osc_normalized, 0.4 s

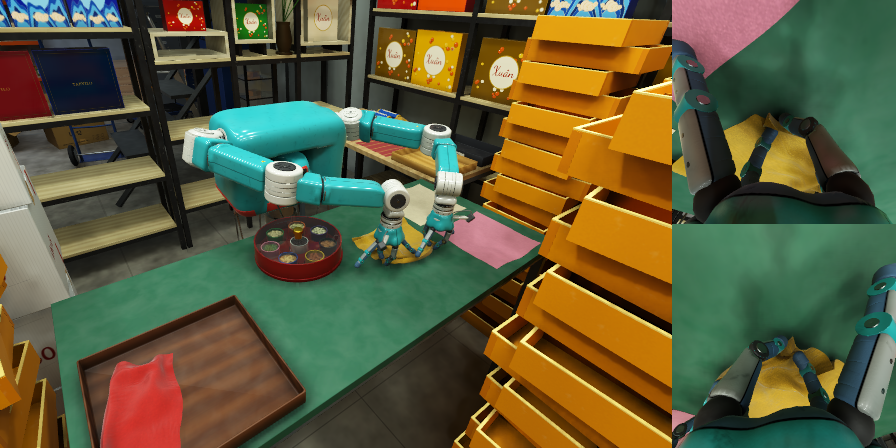R 517 71 13, 2 0 -100, -98 20 -2, 14, tips 0 -4 124, 96 0 109, 0 24 123, -94 0 111. L 543 256 12, 0 1 -100, 99 13 0, 8, tips 0 2 123, 96 0 109, 0 -19 123, -96 0 109. Base. Camera 1097 -560 648, -68 52 -52, 59 81 4

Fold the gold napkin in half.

[0.000, 0.000, 0.000, 0.000, 0.000, 0.000, 1.00, 0.000, 0.133, -0.121, -0.033, 0.000, 0.029, 0.000, -0.214, -0.144, 0.059, 0.000, 0.052, 0.000, 0.000, 0.000, 0.000, 0.000, 0.000, 1.00, 0.000, -0.119, -0.111, -0.049, 0.000, 0.040, 0.000, 0.178, -0.145, 0.042, 0.000, 0.034, 0.000, 0.000, 0.000]
